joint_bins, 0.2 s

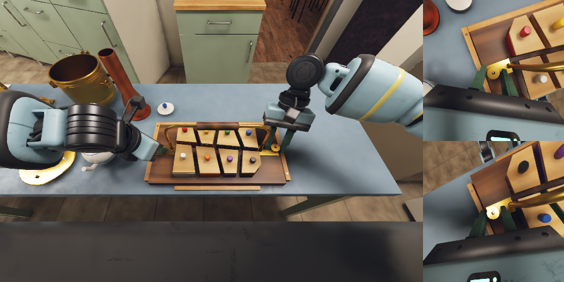R joints 108 41 -82 99 102 -98 -109, 447 -188 785, -41 9 -91, 21 98 1, 31. L joints 115 53 -96 134 57 -70 55, 444 157 785, 35 -21 -91, -53 -85 -1, 31. Torso joints 314. Base. Head 0 58. Camera 211 0 1199, 52 0 -85, 0 -100 0

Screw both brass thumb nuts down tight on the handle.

130 124 126 126 127 123 114 1 127 125 129 130 124 120 145 1 128 128 128 128 128 128
